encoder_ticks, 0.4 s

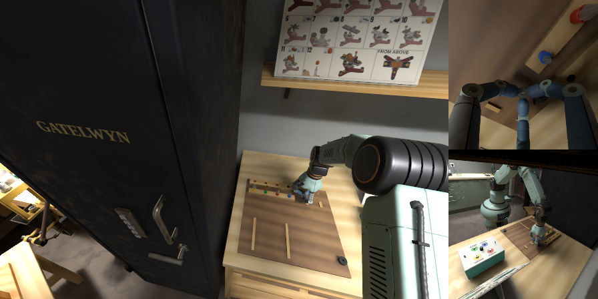R joints 4 46 83 0 45 -10, 573 -45 891, 0 -1 -100, 99 10 0, 16, tips 0 -17 132, 14 8 132, -13 7 133. Torso joints 305. Base. Camera 53 227 1567, 74 15 -65, 20 -98 0
2096,2566,2998,2048,2561,1932,16,0,-17,132,14,8,132,-13,7,133,305,0,0,2048

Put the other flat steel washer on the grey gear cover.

2164,2527,3019,2057,2585,1762,1,0,-14,131,9,5,129,-8,5,130,305,0,0,2048
